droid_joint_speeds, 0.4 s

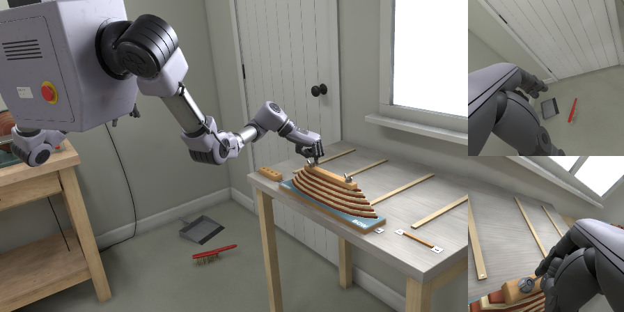R joints 28 -4 58 -50 -78 85, 590 -356 132, 5 -16 -99, 24 -96 17, 0, tips 21 44 80, 21 51 126, 5 43 75, -11 40 66, -27 38 60. L joints 4 31 130 26 -92 19, 462 354 295, 1 0 -100, -100 1 -1, 96, tips 15 12 123, 26 -105 124, 5 -106 125, -16 -106 122, -39 -100 104. Torso joints 657. Base. Camera -576 -797 661, 78 51 -36, 50 -86 -13

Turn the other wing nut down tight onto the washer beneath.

[0.04, 0.00, -0.04, 0.00, 0.00, 0.01, 1.00, 0.000, 0.000, 0.000, 0.000, -0.008, -0.004, 0.000, 0.000, 0.000, 0.000, 0.000, 0.000, 0.000, 0.000, 0.000, 0.01, 0.00, 0.00, 0.00, 0.00, 0.00, 0.00, 0.000, 0.000, 0.000, 0.000, 0.000, 0.000, 0.000, 0.000, 0.000, 0.000, 0.000, 0.000, 0.000, 0.000, 0.000, 0.000, 0.000, 0.000, 0.000]
